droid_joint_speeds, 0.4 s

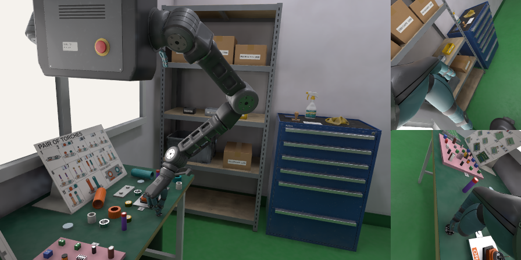R joints 45 38 -124 98 81 -34 -93, 105 -150 21, 1 0 -100, -85 52 -1, 0, tips 15 40 124, 18 48 125, 6 44 64, -10 42 56. L joints 62 -5 -6 74 19 -101 -18, 680 99 589, 0 1 -100, -82 58 0, 96, tips 15 12 123, 21 -106 124, 4 -106 125, -13 -107 122. Torso joints 556. Base. Camera -742 -505 563, 94 24 -22, 26 -97 4

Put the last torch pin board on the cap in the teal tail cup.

[0.10, 0.11, 0.18, 0.12, 0.11, 0.15, 0.44, 1.00, 0.000, 0.000, 0.000, 0.000, 0.000, 0.000, 0.000, 0.000, 0.000, 0.000, 0.000, 0.000, 0.00, 0.00, 0.00, 0.00, 0.00, 0.00, 0.00, 0.00, 0.000, 0.000, 0.000, 0.000, 0.000, 0.000, 0.000, 0.000, 0.000, 0.000, 0.000, 0.000, -0.001, 0.000, 0.000, 0.000]
